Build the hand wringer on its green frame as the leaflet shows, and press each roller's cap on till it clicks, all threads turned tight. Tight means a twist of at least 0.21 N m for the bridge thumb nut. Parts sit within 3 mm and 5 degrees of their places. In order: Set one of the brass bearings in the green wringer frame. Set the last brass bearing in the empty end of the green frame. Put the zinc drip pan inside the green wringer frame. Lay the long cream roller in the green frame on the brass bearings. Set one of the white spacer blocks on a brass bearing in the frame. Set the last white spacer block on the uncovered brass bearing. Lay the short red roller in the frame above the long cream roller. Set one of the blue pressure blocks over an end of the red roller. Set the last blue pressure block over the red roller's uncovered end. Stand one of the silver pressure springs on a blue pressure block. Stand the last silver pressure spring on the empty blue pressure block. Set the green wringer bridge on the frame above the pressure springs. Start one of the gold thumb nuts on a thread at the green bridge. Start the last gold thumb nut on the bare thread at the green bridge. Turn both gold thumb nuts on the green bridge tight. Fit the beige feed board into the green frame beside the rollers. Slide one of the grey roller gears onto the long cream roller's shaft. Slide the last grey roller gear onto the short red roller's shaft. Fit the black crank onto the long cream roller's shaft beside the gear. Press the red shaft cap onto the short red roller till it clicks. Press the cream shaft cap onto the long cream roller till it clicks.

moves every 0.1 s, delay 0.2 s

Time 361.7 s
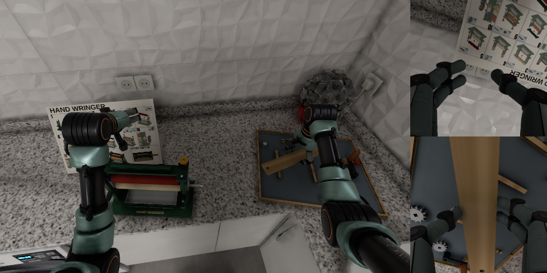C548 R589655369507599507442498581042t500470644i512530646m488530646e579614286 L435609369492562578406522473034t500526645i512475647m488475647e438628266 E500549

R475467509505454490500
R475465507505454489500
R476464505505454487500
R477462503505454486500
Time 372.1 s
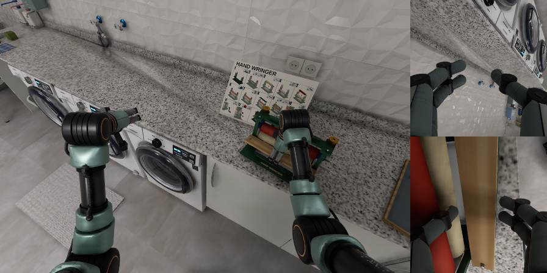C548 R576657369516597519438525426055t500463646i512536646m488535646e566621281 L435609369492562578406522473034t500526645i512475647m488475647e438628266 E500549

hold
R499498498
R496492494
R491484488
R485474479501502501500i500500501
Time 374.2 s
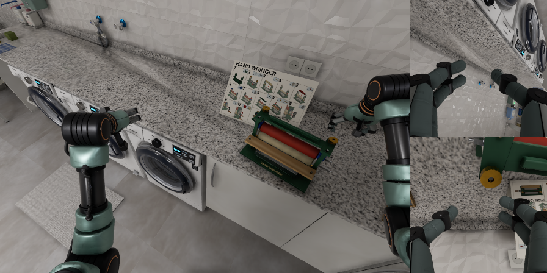C548 R631624367521593529422498563056t500463646i512536647m488536646e609602278 L435609369492562578406522473034t500526645i512475647m488475647e437628266 E500549

R533533471496526509500
R529536467495524509500
R527536466495523509500
R527536464495524508500
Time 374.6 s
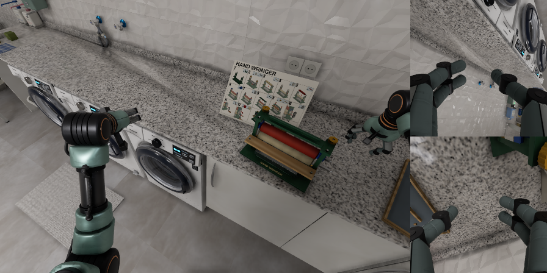C548 R643636357517597518447493585056t500463646i512536647m488536646e617599271 L435609369492562578406522473034t500526645i512475647m488475647e437628266 E500549

R526537463495525508500
R525536462496524508500
R524534462496524507500
R524534461496524506500
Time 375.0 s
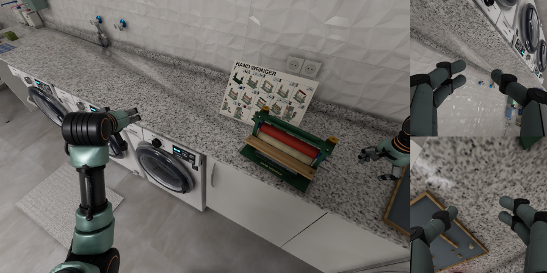C548 R654652342509599507480495598056t500463646i512536647m488536646e622597263 L435608369492562578406522473034t500526645i512475647m488475647e437628266 E500549

R522531462497523506500
R517525468498519505500
R511515479499512503500
R504507489500506501500
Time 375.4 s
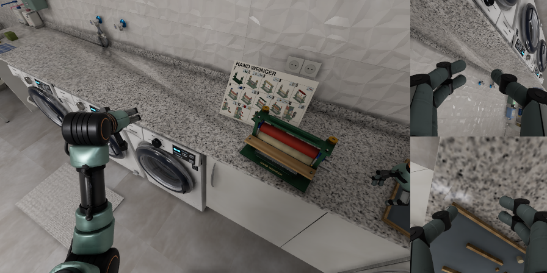C548 R664666326500600500515500599056t500463646i512536647m488536646e624596258 L435608369492562578406522473034t500526645i512475647m488475647e437628267 E500549

R500501496
hold
R499498499
hold
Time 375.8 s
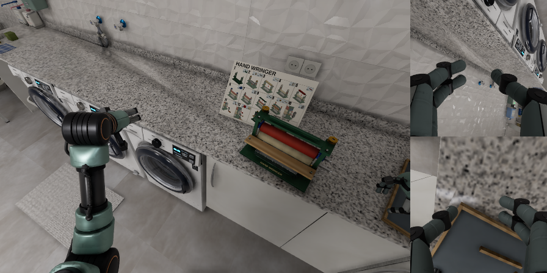C548 R665668325500600500518500598056t500463646i512536647m488536646e625595257 L435609369492562578406522473034t500526645i512475647m488475647e437628267 E500549

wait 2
R498498499
hold
R498498498
hold
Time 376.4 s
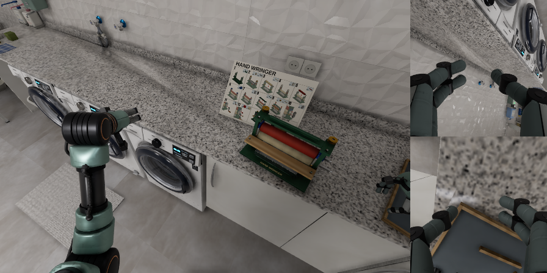C548 R665668325500600500518500598056t500463646i512536647m488536646e625595257 L435608369492562578406522473034t500526645i512475647m488475647e437628267 E500549

hold
B502498497
B508493490
B517485478
